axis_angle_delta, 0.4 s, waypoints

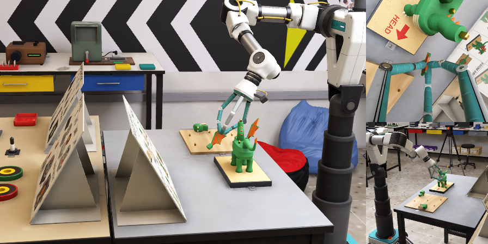R 532 155 118, 52 20 -83, 82 13 55, 0, tips 0 -7 197, 5 3 199, -2 4 198. Base. Camera 993 1937 709, -17 -94 -29, -99 17 3

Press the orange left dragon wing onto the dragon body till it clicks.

position: -0.1 0.0 9.6; gripper: 4.0; thumb: 0.0 2.3 -1.0; index: -3.2 -1.9 -1.9; middle: 3.0 -2.0 -1.8
base: 0.0 0.0 0.0
